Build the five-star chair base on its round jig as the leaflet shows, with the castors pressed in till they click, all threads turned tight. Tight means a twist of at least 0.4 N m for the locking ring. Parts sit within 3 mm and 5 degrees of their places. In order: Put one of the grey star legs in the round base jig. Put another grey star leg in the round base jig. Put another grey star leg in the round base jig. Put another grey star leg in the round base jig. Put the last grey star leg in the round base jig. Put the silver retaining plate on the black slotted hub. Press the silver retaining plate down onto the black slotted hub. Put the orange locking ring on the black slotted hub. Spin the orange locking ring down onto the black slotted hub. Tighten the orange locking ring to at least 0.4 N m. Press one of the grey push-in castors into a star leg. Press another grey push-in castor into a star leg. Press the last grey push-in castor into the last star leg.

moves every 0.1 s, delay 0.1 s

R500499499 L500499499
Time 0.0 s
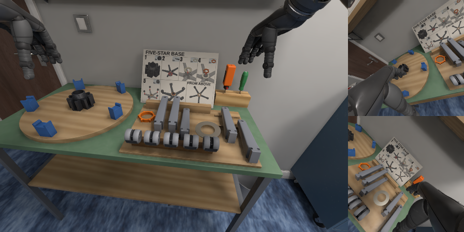C535 R559528357500600500486500599096t515488623i521606624m504606625r487607622l472604602e609526290 L426527345500600500514500401096t515512623i521394624m504394625r487393622l472396602e392523267 E491525

E510505
E536516
E569531
E596544
E604548
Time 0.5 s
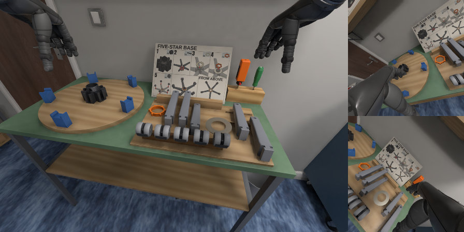C538 R572527351500600500497500600096t515488623i521606624m504606625r487607622l472604602e615525279 L439526353500600500504500400096t515512623i521394624m504394625r487393622l472396602e397522279 E498528

E589541
E557526
hold
hold
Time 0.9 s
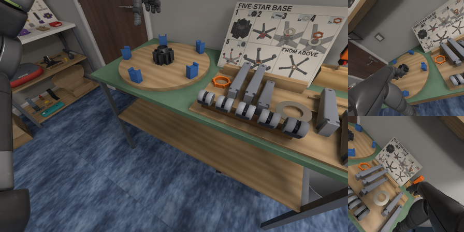C547 R614524317500600500535500594096t515488623i521606624m504606625r487607622l472604602e625522234 L491524370500600500465500406096t515512623i521394624m504394625r487393622l472396602e424520319 E521538

hold
hold
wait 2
R498503485 L506504490500504500500t500497501i500503501m500503500r500503500l500502501
R496508470 L513510481499509500500t500492501i500508501m500509500r500509500l500506503
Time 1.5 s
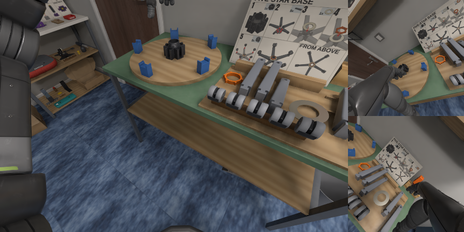C548 R615524315500600500537500593096t515488623i521606624m504606625r487607622l472604602e625522232 L494523371500600500463500407096t515512623i521394624m504394625r487393622l472396602e426520320 E522539

R495513452 L522516469498515499500t500488501i500511501m500512500r500512500l500508504
R495516444 L527519463498518499500t500488500i500512500m500512500r500512500
R495518439 L529522460497520499500t500489500i500511500m500512500r500512500l500505502
R494519439 L530523460497521499500t500488500i500511500m500512500r500512500l501507503
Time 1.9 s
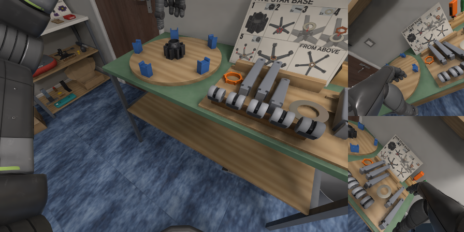C548 R614530297500600500537500593096t515488623i521606624m504606625r487607622l472604602e631530215 L503530359500600498445498416076t515499624i521408625m504407625r488407622l472404606e425525322 E522539

R493519439 L529523461497521499500t500497500i500501500m500501500r500506500l501508503e504511505
R493519439 L530524461497520499500t500487500i500505500m500502500r500505500l500509502
R493518439 L529523461497520499500t500499500i500502500m500502500r500502500l500504501
R494517441500500500500 L530522460497520499500t500496500i500504500m500505500r500503500l500504500
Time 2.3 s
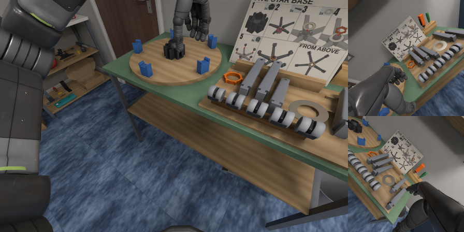C548 R611538274500600500537499593096t515488623i521606624m504606625r487607622l472604602e633539195 L514539344500600494425496434058t515488625i521415626m504414625r488416622l473414610e428529325 E522539

R495514451 L529522460497520499500i500503500m500505500r500502500l500503500
R496511464 L529523461498520499500t500488499i500506500m500502500
R497506480 L529523461497520499500t500499500i500502500m500502500l500500499e520512507
R497501492 L529523462497520499500t500502500l500500499e521510506
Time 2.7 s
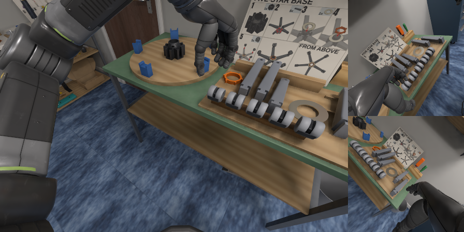C548 R610543258500600501538499593096t515488623i521606624m504606625r487607622l472604602e631545184 L525547331499600492411495454051t515485624i521419626m504419625r488419622l473417610e433533327 E522539

L529523461497520499500
L529523461497520499500
L530523460497520499500
L529522460497520499500
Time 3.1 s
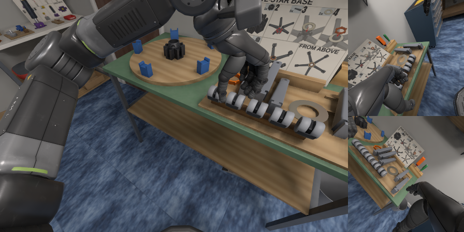C548 R609543256500600500537500593096t515488623i521606624m504606625r487607622l472604602e630546182 L537558314496599488402494483052t515486624i521420626m504419625r488419622l473417609e445539330 E522539

R499499499 L529523460498521499500
L529523460498521498500
L529523461497520498500
L530522460497520499500
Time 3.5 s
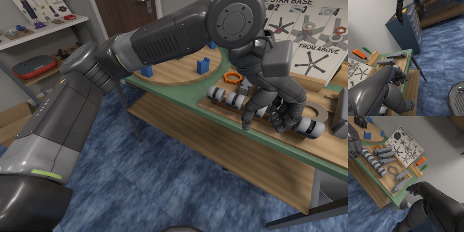C548 R609544256500600500537500593096t515488623i521606624m504606625r487607622l472604602e630546182 L549567299494599486401496511052t515487624i521420626m504419625r488419622l473417609e459546330 E522539

L530522461497520499500e541514493
L530523460498520499500
L529523460498520499500
L527521462498519499500l500500501
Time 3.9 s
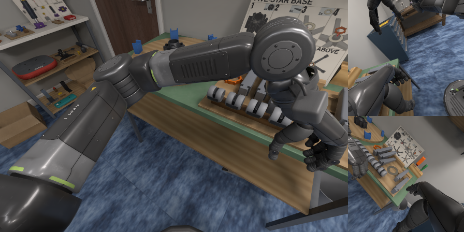C548 R609544256500600500537500593096t515488623i521606624m504606625r487607622l472604602e630546182 L559575285491598485406497534052t515487624i521420626m504419625r488419622l473417609e471550328 E522539

L522517468498516499500
L516512477498511499500e523505490
L508507487499506499500e512499494
hold
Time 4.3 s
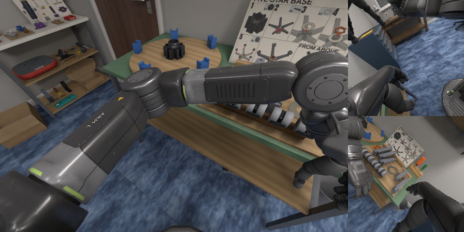C548 R609544256500600500537500593096t515488623i521606624m504606625r487607622l472604602e630546182 L569582272488598484416499554052t515487624i521420626m504419625r488419622l472417610e485554322 E522539

hold
hold
hold
hold
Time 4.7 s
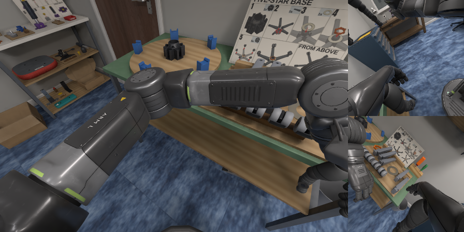C548 R609544257500600500537500593096t515488623i521606624m504606625r487607622l472604602e630546182 L569583272489598484416499555052t515487624i521420626m504419625r488419622l472417610e485554322 E522539

hold
R498497499 L498497499
hold
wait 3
B506496499
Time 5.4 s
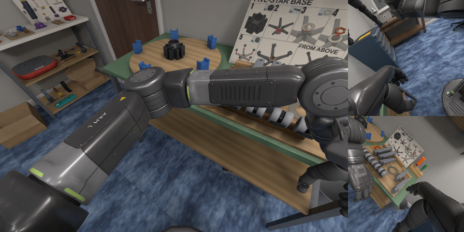C548 R609543257500600500537500593096t515488623i521606624m504606625r487607622l472604602e630546182 L569583272489598485416499555052t515487624i521420626m504419625r488419622l472417610e485554322 E522539

B515490497
B527483494
B537476492
B546470490
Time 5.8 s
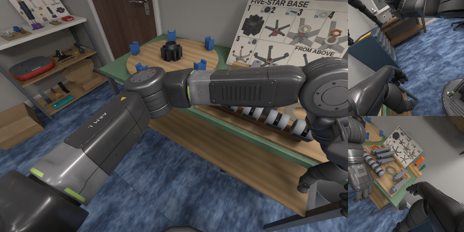C547 R610543257500600501537499593096t515488623i521606624m504606625r487607622l472604602e633546184 L570582272489598485416499555052t515487624i521420626m504419625r488419622l472417610e490554325 E522539

B551466490
R499499500 B555464489
B556463488
B555463488
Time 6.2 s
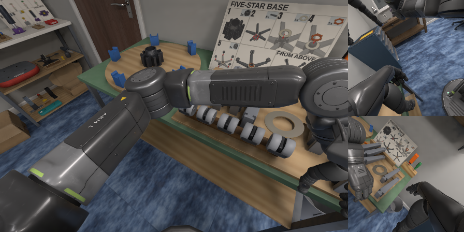C548 R609543256500600500537500593096t515488623i521606624m504606625r487607622l472604602e633546184 L569583272489598485416499555052t515487624i521420626m504419625r488419622l472417610e489554324 E522539

B550467489
B545470491
B536477492
B527483494
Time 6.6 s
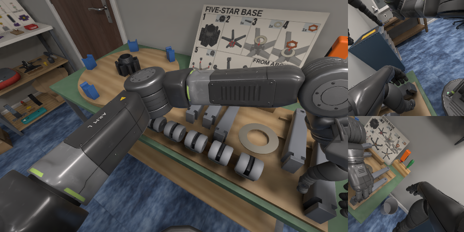C548 R608544256500600500537500593096t515488623i521606624m504606625r487607622l472604602e631545183 L569583271488598484416499555052t515487624i521420626m504419625r488419622l472417610e486554323 E522539

B515491497
hold
hold
hold
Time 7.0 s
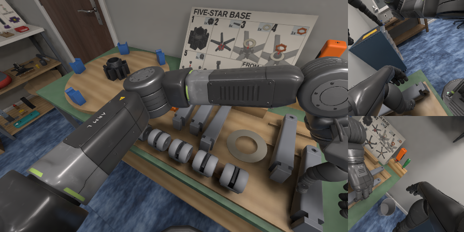C548 R608543256500600500537500593096t515488623i521606624m504606625r487607622l472604602e629545182 L568582271489598484416499555052t515487624i521420626m504419625r488419622l472417610e484554322 E522539

hold
hold
hold
hold
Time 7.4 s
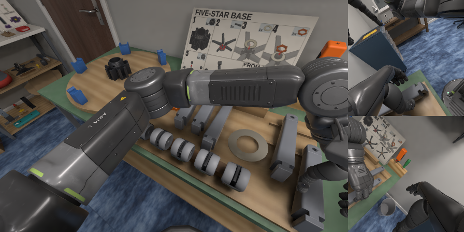C548 R609544256500600500537500593096t515488623i521606624m504606625r487607622l472604602e630546182 L569583272488598484416499555052t515487624i521420626m504419625r488419622l472417610e485554322 E522539

hold
hold
hold
hold
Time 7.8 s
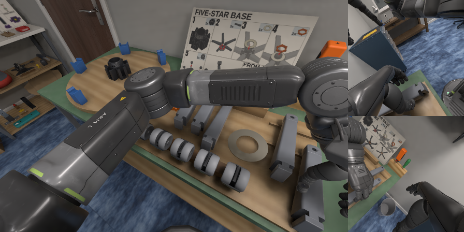C548 R609543256500600500537500593096t515488623i521606624m504606625r487607622l472604602e630546182 L569583272489598485416499555052t515487624i521420626m504419625r488419622l472417610e485554322 E522539

L501507501
L502516502
L502525502
L500526501500500499500
L499525500
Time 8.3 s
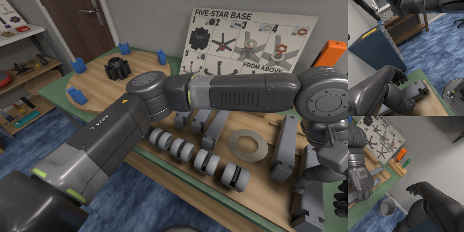C548 R609543256500600500537500593096t515488623i521606624m504606625r487607622l472604602e630546182 L570589273488598484416499555052t515487624i521420626m504419625r488419622l472417610e485559322 E522539

L498520499
L499512499
hold
L499500500
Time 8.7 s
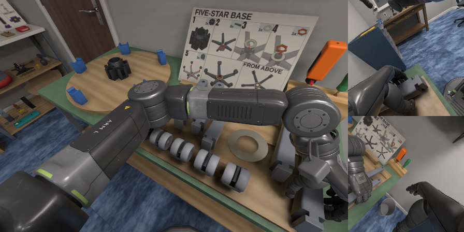C548 R609543256500600500537500593096t515488623i521606624m504606625r487607622l472604602e630546182 L570596272489598484416500555052t515487624i521420626m504419625r488419622l472417610e485563322 E522539

hold
hold
Lt500495500i500505500m500505500r500505500l500503500
hold
Li500505500m500505500r500505500l500503500
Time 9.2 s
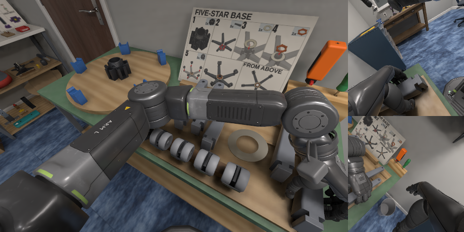C548 R609543256500600500537500593096t515488623i521606624m504606625r487607622l472604602e630546182 L570597272489598484416500555045t515483624i521423626m504423625r488422622l472419610e484563322 E522539

Lt500496500i500506500m500505500r500505500l500503500
Lt500496500i500506500m500505500r500505500l500503500
Lt500496500i500506500m500505500r500505500l500503500
Lt500501500i500501500m500505500r500505500l500503500
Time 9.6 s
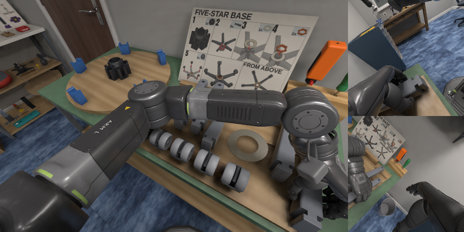C548 R609543256500600500537500593096t515488623i521606624m504606625r487607622l472604602e630546182 L570597272489598484416500555037t515481625i521429626m504428626r488428622l472423610e484563322 E522539

Lt500495499i500504499m500501499r500506500l500506500
Lt501483497i500509498m500503499l500509500
Lt502472492i500514496m500505498r500503499
Lt502470491i499515496m500506498r500504499
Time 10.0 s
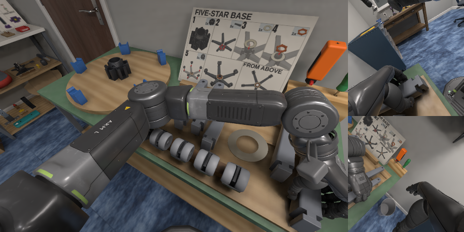C548 R609543256500600500537500593096t515488623i521606624m504606625r487607622l472604602e630546182 L570597273489598484416500555035t515480624i521430625m504430625r487431622l472430610e484563322 E522539

Lt502470491i499517496m500508498l500502499
Li499517495l501502499
Li500518495
Lt501471491
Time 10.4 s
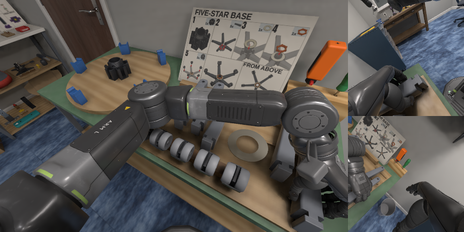C548 R609543256500600500537500593096t515488623i521606624m504606625r487607622l472604602e630546182 L570597272489598484416500555033t516479624i521430626m504430625r487431622l473432609e484563322 E522539

hold
L499491499
L499478499
L499460500t500471491r501504499e503476501
L497447501l499500500e504466501
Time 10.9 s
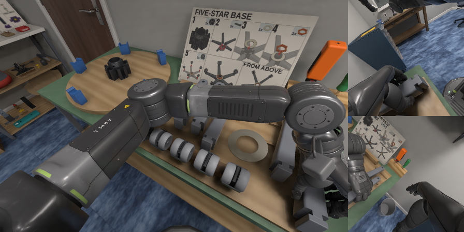C548 R609543256500600500537500593096t515488623i521606624m504606625r487607622l472604602e630546182 L570590272489598484416500555033t516479624i521430626m504430625r487431622l473432609e485559322 E522539

L490445507500495500500e492455505
L479457515501489500500e475460510
L469472525501483500500e459471515
L463487528501480500500
